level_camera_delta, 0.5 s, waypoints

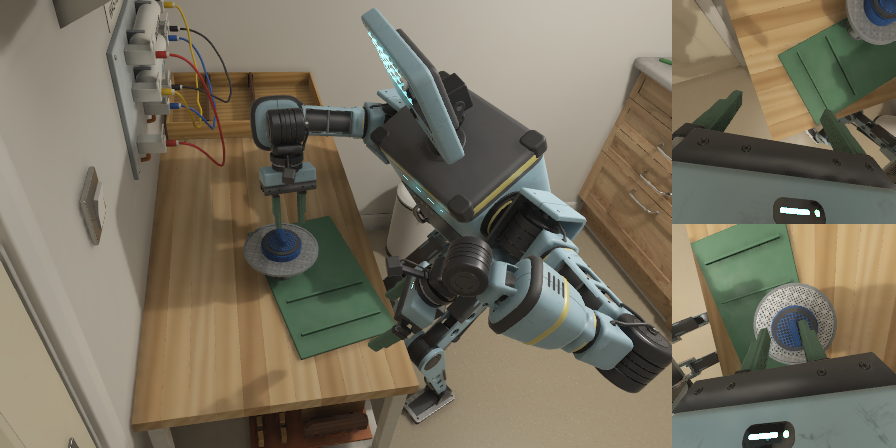R -39 727 824, 8 96 -27, -94 -1 -34, 41. L 151 720 565, -47 87 16, 32 0 95, 110. Base. Camera 1701, 6 66 75, 100 -9 0

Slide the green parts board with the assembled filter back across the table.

R594516470502565505569 L500499500500500500500 B500500500
